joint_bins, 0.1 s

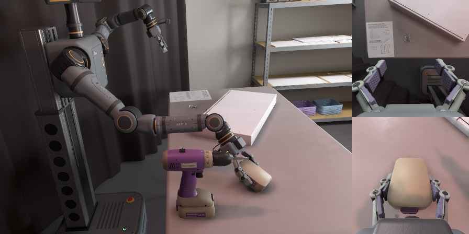R joints 40 13 52 -16 -57 39, 722 -431 780, 52 -44 -73, -64 -77 0, 72. L joints 25 106 129 101 -81 -142, 425 339 1112, 42 4 -91, 1 -100 -4, 106. Torso joints 640. Camera 469 -1220 1357, -1 92 -39, 100 -2 -6

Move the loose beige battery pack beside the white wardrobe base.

129 129 137 132 118 122 150 130 123 128 126 124 129 255 128
